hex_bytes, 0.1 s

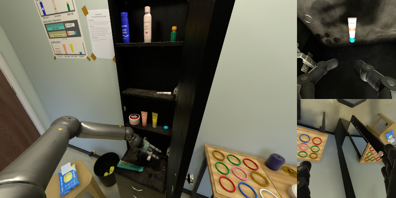R 298 192 51, -24 93 30, -97 -20 -16, 126, tips 0 -75 145, 23 74 147, 0 74 147, -23 74 147. L -4 683 546, 33 83 44, -81 2 58, 30, tips 0 24 145, 23 -102 129, 0 -23 146, -23 -102 129. Base. Head 17 25. Camera 848, 0 43 90, 100 0 0

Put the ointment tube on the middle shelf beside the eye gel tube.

80080080080080080000080080080080080080080080080080080080083E8359068037F678EC47800800800800800800800800800800800800800800800800800
